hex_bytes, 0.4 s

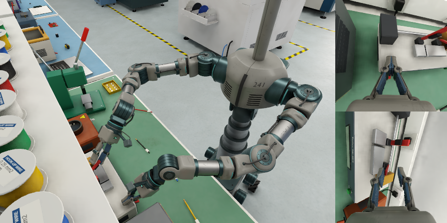R -273 711 516, -46 66 -60, -40 -75 -53, 34. L -148 771 381, -69 71 -18, -47 -24 85, 0. Base. Camera 871, 0 67 75, 100 0 0

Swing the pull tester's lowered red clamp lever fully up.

7AD95B84FA84806803A5A800800805800800800FF1800800800
